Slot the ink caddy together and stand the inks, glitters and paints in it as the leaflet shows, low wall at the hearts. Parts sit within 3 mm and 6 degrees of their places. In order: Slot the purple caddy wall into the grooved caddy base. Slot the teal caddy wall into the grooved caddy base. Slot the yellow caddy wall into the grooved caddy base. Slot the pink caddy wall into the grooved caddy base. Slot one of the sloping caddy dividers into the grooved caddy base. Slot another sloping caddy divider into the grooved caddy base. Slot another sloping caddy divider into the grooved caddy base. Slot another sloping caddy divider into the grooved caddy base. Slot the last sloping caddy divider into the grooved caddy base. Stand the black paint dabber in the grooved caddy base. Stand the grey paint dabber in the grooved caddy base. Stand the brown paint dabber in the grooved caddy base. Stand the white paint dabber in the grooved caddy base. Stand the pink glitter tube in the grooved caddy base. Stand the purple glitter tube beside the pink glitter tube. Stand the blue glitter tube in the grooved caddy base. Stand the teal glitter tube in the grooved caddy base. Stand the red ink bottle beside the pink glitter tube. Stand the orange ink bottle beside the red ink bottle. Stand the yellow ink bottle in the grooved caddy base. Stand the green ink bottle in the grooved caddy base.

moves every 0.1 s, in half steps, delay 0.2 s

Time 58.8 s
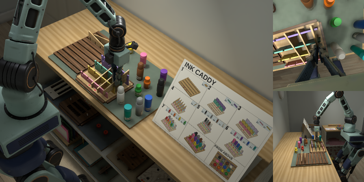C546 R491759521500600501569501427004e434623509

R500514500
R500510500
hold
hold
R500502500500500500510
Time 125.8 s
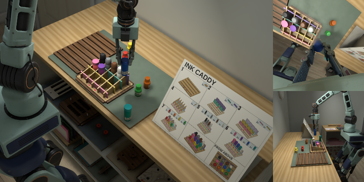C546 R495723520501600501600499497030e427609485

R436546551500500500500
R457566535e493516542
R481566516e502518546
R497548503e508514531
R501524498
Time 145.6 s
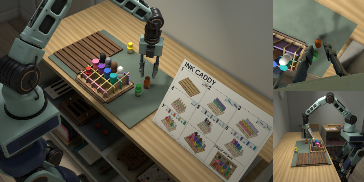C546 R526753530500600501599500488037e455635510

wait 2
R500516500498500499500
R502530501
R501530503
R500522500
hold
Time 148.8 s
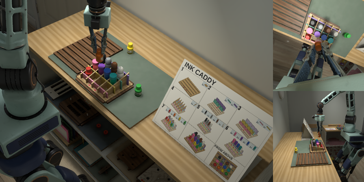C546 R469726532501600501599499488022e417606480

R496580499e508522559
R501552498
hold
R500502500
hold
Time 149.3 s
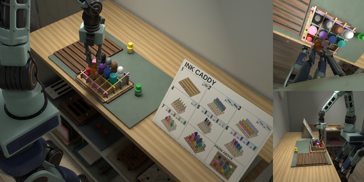C546 R466744532500600500599500488022e419611493

hold
R499504502
R497510501500498500500
R498518499
R501522498
R500526500
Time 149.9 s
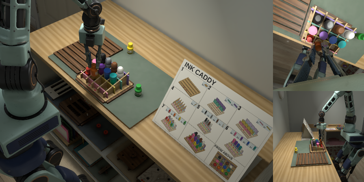C546 R466745532500600501599500489022e419612494

R499530502503500499500
R500534500
R501532498
R501526498
R500518500
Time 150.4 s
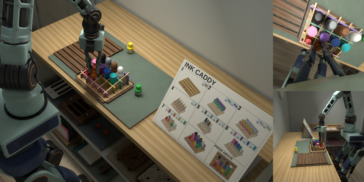C546 R466754532501600501599499489022e422615500

R500508500
R500502500
hold
hold
R500502500500500500510
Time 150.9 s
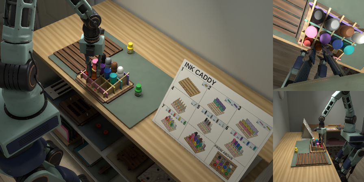C546 R466757532501600502599499489022e423616501

R500502500499500502507
hold
R500500500
R500482500
R500452500
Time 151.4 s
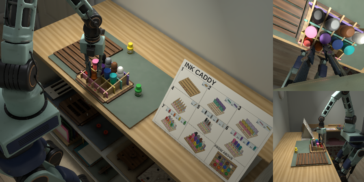C546 R466757532500600501599500489029e423616502

R501422503
R502406505
R515412523498500499500e479482458
R533430549e490502503
R546462571498500499503e506520547
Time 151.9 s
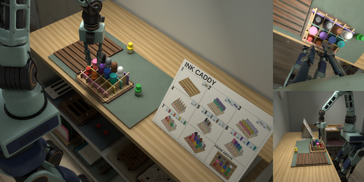C546 R467737534501600502599500489029e418609488

R554496583500500500503e520538578
R559520587500500500504
R557532586
R557536586
R556536585
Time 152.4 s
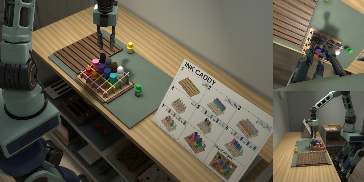C546 R482735556500600500599500489033e424620507

R556536585
R557536586e545578562
R556536585502502501503e546584558
R556540585
R549542574503500499500
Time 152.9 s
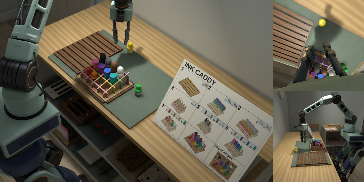C546 R497745579500600500599500488033e436641525

R536540556
R521528536
R511514517
hold
hold
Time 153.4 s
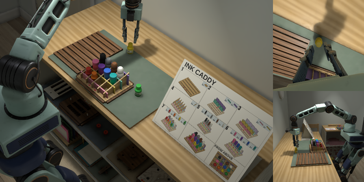C546 R505753592500600500599500488036e446658532

hold
R501516498
R501530498
R501532498
R500522500503500499500
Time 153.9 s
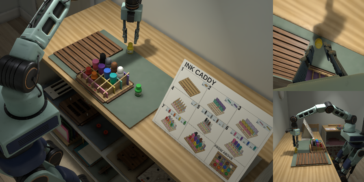C546 R505756592500600501599500488036e446659532

R500510500
hold
hold
R500500500500500500464
hold
hold
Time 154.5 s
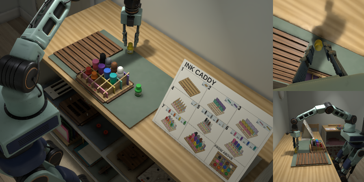C546 R505759592500600502599500488036e446659532

hold
hold
hold
R500494500
R500468500
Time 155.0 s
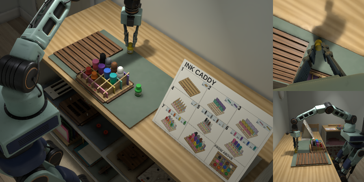C546 R505759592500600502599500488022e446659532

R499438497
R490418481
R481416461e464432476
R469432435e453418465
R460454414
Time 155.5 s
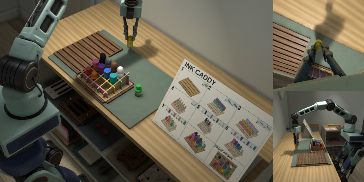C546 R503743587501600503599500488022e442647528

R456468407
R454470406
R454470406
R455470404
R455472404
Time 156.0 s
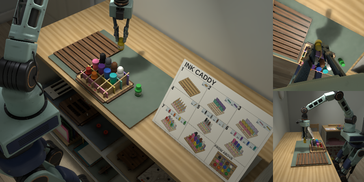C546 R492733563501600503599499488022e429624512

R456472407e466450427
R456470407
R455472408
R455486408
R460510414
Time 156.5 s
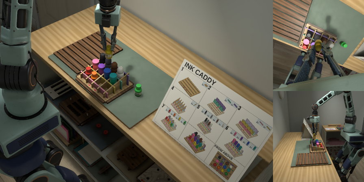C546 R479725537501600503599499488022e420609488

R474550443
R491582478497500501500
R499586497
R502566501
R501536498
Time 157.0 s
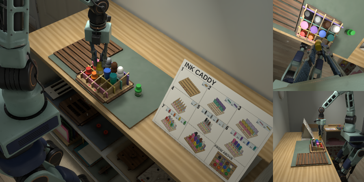C546 R473740525500600501599500488022e421609487

hold
hold
hold
R499504502
R497510503
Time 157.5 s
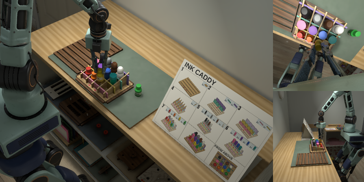C546 R473744524501600502599500488022e423610490

R497516501
R500522500e501510520
R502526501e503512525
R500528500
R500530500
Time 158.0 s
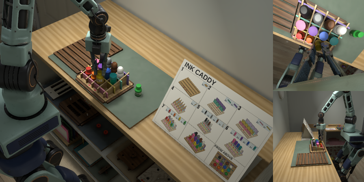C546 R473749525500600501599500488022e423613495

R500530500
R500524500
R498518499
R500508500
hold
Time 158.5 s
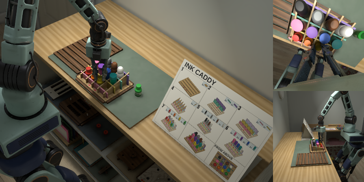C546 R473756525501600502599500488022e427616500

R500502500
hold
R500502500500500500510
R500502500500500500507
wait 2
R500494500
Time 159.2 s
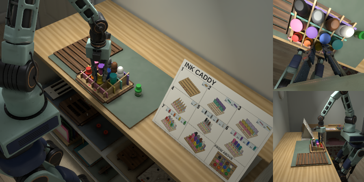C546 R473757525501600502599500488029e427616500

R500468500
R504438500
R520420497
R543424493500500500503
R573454489
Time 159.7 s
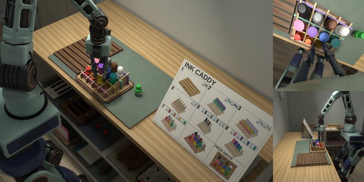C546 R474747525501600502599499489029e423611492

R593492486497500501507
R602520485e556536555
R602534485e565542554
R596542483e571546544
R589544485
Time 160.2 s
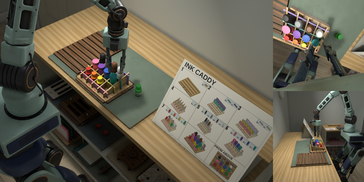C546 R496742521500600501599500489036e435617498

R574544490
R552536494
R526522495
R507506498
hold
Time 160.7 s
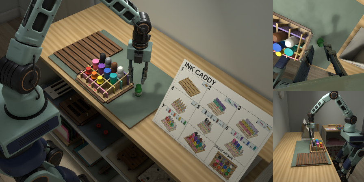C546 R516753518500600501599500489036e450627504

hold
R500516500500502500500
R500530500
R500532500
R500524500
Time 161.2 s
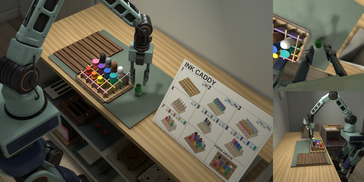C546 R516755518500600501599500488036e451628505

hold
R500502500
hold
R500500500501500498464
hold
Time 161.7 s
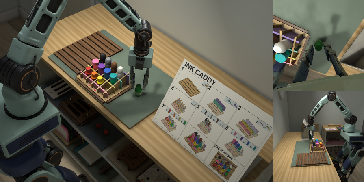C546 R516759518500600501599500488036e452629506

hold
hold
hold
hold
R497482501
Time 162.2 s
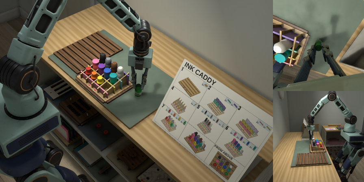C546 R516759518501600501599499488022e452629506

R496452500
R487424500e458464482
R472408500499500502500
R453406499
R437414498
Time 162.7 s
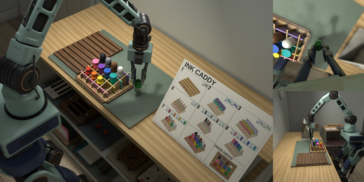C546 R514747518501600502599499488022e444621501

R426426498
R416434501
R411454498
R404480498
R422524498
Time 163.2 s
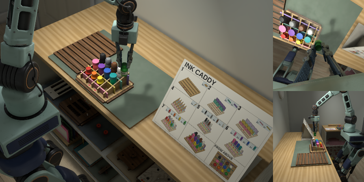C546 R494726518501600502599499488022e425608483

R455570500
R482588502
R496576499e515522561
R499550497
R500520500
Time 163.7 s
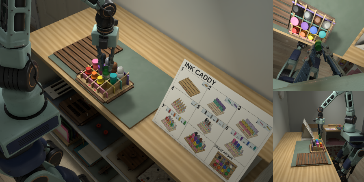C546 R480739518500600501599500488022e425610488

R500504500
hold
hold
R500504500
R500510500500498500500
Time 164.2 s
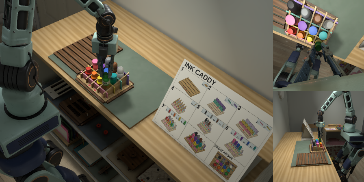C546 R480744517500600501599500488022e425610490

R500516500
R500522500
R500528500
R500530500
R500532500
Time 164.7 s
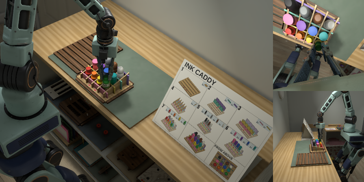C546 R480749518500600501599500489022e428612493

R500530500
R500526500
R498518499
R500510500
R500504500
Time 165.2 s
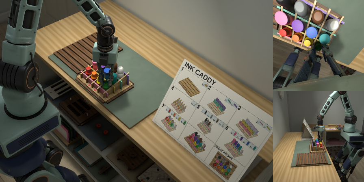C546 R480756518500600501599500489022e432616498

hold
hold
R500504500500500500510
R500504500500500500507
hold
hold
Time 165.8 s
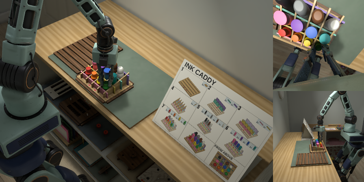C546 R480757518501600501599499488027e432616498

R500492500
R500482500
R500466500
R500446500
R497432503500500500513
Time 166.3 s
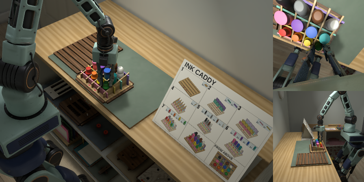C546 R480754517500600501599500489029e430614496

R495426509
R489430517500500500535
R483438528
R477452534500500500530
R475466538
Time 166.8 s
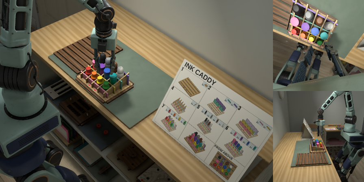C546 R478736520501600502599499489057e422607482

R479480528
R491492514
hold
R500500500
hold
